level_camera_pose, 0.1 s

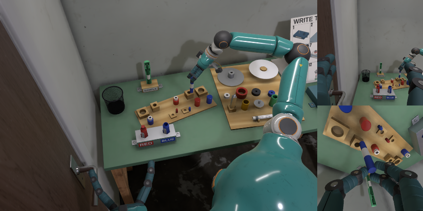R 101 901 915, -49 87 3, -44 -22 -87, 5, tips 0 -11 146, 12 16 147, -12 6 145. L -129 640 320, -18 -11 98, 98 3 19, 126, tips 0 75 145, 12 -74 147, -12 -74 147. Base. Camera 1068, -5 77 64, 100 6 0
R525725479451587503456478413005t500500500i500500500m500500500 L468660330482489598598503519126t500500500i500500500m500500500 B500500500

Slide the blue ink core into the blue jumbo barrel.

R525724478451587503456478413000t500505499i500494498m500500501
